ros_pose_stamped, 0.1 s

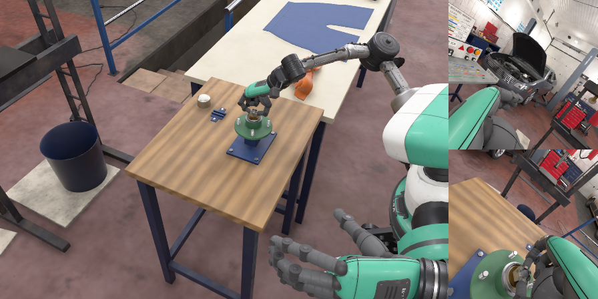R 590 -245 982, 0 1 -100, 98 -19 0, 10, tips 17 29 107, 18 64 108, 7 44 63, -10 42 56, -22 41 51. L 400 380 1323, 73 -64 -25, -68 -71 -17, 96, tips 15 12 123, 21 -106 124, 4 -106 125, -13 -107 122, -28 -104 102. Base. Camera 440 676 1763, 19 -68 -71, -97 -25 -1
right_pose: {position: {x: 0.5898, y: -0.2452, z: 0.9820}, orientation: {x: -0.770, y: -0.638, z: -0.004, w: 0.001}}
right_gripper: {position: 0.0100}
right_thumb: {thumb_x: 0.0167, thumb_y: 0.0290, thumb_z: 0.1066}
right_index: {index_x: 0.0179, index_y: 0.0636, index_z: 0.1084}
right_middle: {middle_x: 0.0066, middle_y: 0.0443, middle_z: 0.0634}
right_ring: {ring_x: -0.0103, ring_y: 0.0417, ring_z: 0.0562}
right_little: {little_x: -0.0217, little_y: 0.0409, little_z: 0.0513}
left_pose: {position: {x: 0.4004, y: 0.3803, z: 1.3232}, orientation: {x: 0.713, y: -0.341, z: 0.590, w: 0.165}}
left_gripper: {position: 0.0960}
left_thumb: {thumb_x: 0.0150, thumb_y: 0.0120, thumb_z: 0.1231}
left_index: {index_x: 0.0211, index_y: -0.1056, index_z: 0.1242}
left_middle: {middle_x: 0.0040, middle_y: -0.1062, middle_z: 0.1253}
left_ring: {ring_x: -0.0126, ring_y: -0.1069, ring_z: 0.1215}
left_little: {little_x: -0.0281, little_y: -0.1044, little_z: 0.1022}
base: {forward: 0.0000, left: 0.0000, turn_left: 0.000}

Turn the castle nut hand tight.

right_pose: {position: {x: 0.5902, y: -0.2419, z: 0.9817}, orientation: {x: -0.898, y: -0.441, z: -0.001, w: 0.000}}
right_gripper: {position: 0.0000}
right_thumb: {thumb_x: 0.0182, thumb_y: 0.0363, thumb_z: 0.1029}
right_index: {index_x: 0.0198, index_y: 0.0523, index_z: 0.1026}
right_middle: {middle_x: 0.0066, middle_y: 0.0453, middle_z: 0.0624}
right_ring: {ring_x: -0.0104, ring_y: 0.0428, ring_z: 0.0555}
right_little: {little_x: -0.0214, little_y: 0.0414, little_z: 0.0512}
left_pose: {position: {x: 0.4015, y: 0.3817, z: 1.3225}, orientation: {x: 0.713, y: -0.341, z: 0.590, w: 0.166}}
base: {forward: 0.0001, left: 0.0001, turn_left: 0.000}
